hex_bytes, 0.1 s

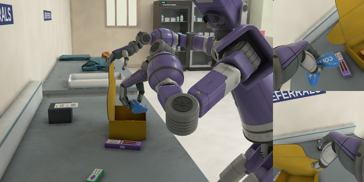R -99 241 1495, -16 74 -65, -98 -4 20, 59, tips 15 10 125, 21 84 126, 4 84 125, -13 84 121. L -18 314 1083, -1 100 -1, 100 1 3, 12, tips 17 -27 125, 21 -54 125, 4 -55 125, -13 -53 122. Base. Camera 1311, 0 24 97, 100 0 0

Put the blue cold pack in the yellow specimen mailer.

80080080080080080062C80080080080080080080080080080080080092080D839800800800FF8800800800800800800800800800800800800800800800
